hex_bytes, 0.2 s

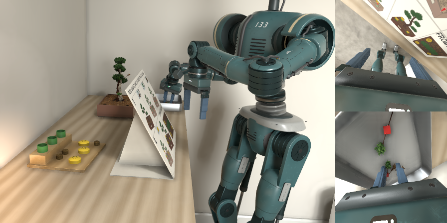R 25 430 1777, -12 94 32, -93 -22 31, 27. L 109 298 1111, 0 100 0, -39 0 92, 110. Base. Camera 1317, 1 26 96, 100 -5 0

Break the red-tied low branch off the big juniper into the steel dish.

7EA82C76D800800800C17800800800800800800000800800800
